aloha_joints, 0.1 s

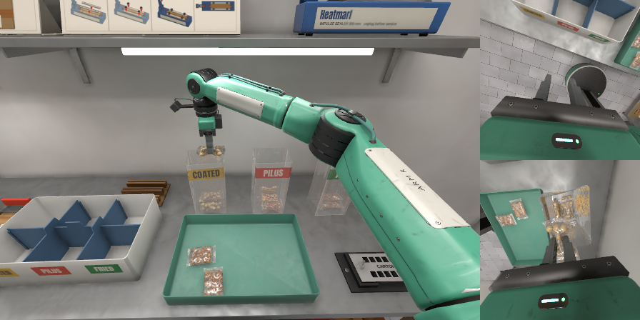R joints 98 6 -85 57 94 -100 -36, 708 4 1103, -1 -1 -100, 100 -3 -1, 13. L joints 134 102 -100 133 102 -112 35, 329 471 1125, 15 0 -99, 2 -100 0, 36. Torso joints 632. Base. Head -9 34. Camera 142 -11 1441, 81 -12 -57, -15 -99 0
[2.333, 1.777, -1.747, 2.324, 1.782, -1.962, 0.618, 0.32, 1.715, 0.105, -1.479, 0.999, 1.639, -1.745, -0.636, 0.12, 0.632, 0.000, 0.000, 0.000, -0.151, 0.601]

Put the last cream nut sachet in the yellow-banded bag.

[2.334, 1.776, -1.746, 2.326, 1.785, -1.963, 0.621, 0.32, 1.718, 0.012, -1.492, 0.819, 1.619, -1.731, -0.726, 0.12, 0.632, 0.000, 0.000, 0.000, -0.150, 0.601]
